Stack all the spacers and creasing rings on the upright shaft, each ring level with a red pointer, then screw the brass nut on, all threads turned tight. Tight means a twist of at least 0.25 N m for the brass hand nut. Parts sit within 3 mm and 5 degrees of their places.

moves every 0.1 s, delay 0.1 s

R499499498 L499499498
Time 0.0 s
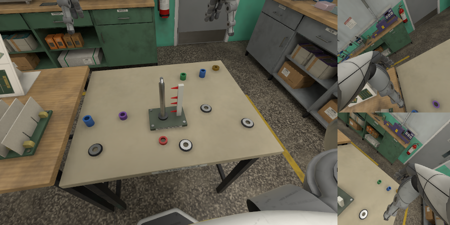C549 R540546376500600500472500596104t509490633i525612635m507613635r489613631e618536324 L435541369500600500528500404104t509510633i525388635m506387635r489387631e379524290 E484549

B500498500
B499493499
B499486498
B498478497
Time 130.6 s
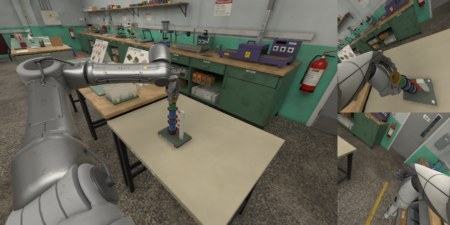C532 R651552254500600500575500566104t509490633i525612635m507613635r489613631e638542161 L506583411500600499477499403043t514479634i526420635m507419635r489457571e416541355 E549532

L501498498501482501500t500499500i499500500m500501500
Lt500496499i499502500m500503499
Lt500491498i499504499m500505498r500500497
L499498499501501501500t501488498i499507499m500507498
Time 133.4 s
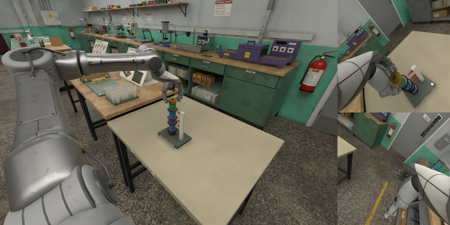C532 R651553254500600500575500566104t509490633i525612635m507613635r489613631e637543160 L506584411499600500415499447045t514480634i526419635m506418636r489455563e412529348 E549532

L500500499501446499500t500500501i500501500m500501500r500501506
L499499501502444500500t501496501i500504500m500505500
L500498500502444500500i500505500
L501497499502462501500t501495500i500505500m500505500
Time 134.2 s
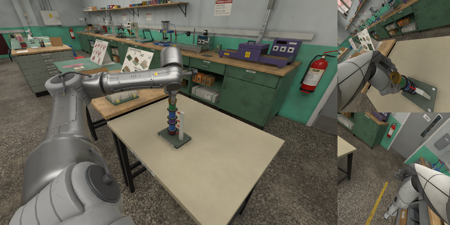C532 R650553253500600500575500566104t509490633i525612635m507613635r489613631e637543160 L506584411499600500492500400037t514475634i526422635m506422635r489457571e417545356 E549532

L499498498500553499500t500489498i499507499r500500497
L500497498500552499500t500490498i499509498m500507498r500500497
L500497499500550499500t500490498r500500497
L500497500500549498500t500490498r500500497
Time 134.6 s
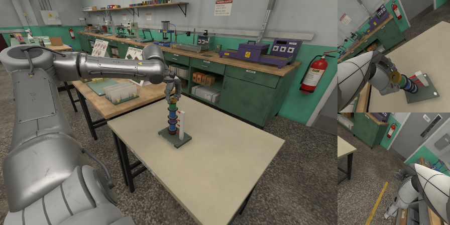C532 R651552254500600500575500566104t509490633i525612635m507613635r489613631e638542160 L506584411498600500431499427035t515473634i525422635m506422635r489457568e412529348 E549532

L500497499500549498500t500489498i500506499r500499497
L500497498500550499500t500488497r500499497
L500498498500552500500t500488497m501505499r500499497e533558533
L500498498500553500500t500488497
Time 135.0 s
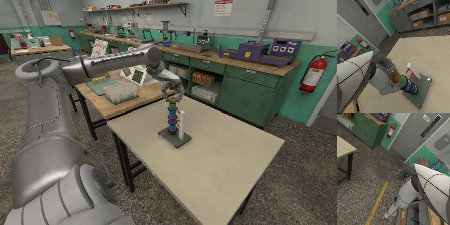C532 R651552254500600500575500566104t509490633i525612635m507613635r489613631e638542160 L506584411500600501400500492034t514475634i526424635m506424635r489456564e415543354 E549532

L500498498499554501500t500488497i499505499r500499498
L501498498499546501500t500493499i499503500m500503499r500499500
L501498497500528501500t500499500i500501500m500501500r500500501
L500498497500502502500t500499500i500499500m500499500
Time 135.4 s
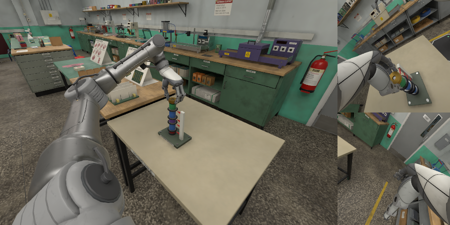C532 R651553253500600500575500566104t509490633i525612635m507613635r489613631e637542160 L506584411502600500421502562035t514475634i526425635m507424635r489455561e434558366 E549532

L500498498500473502500t500499500i500498500m500498500
L499498499500453501500t500499500e453480478
L498498498500445500500t500499500i500498500m500498500
L499498497500444500500t500502499i500496500m500496500
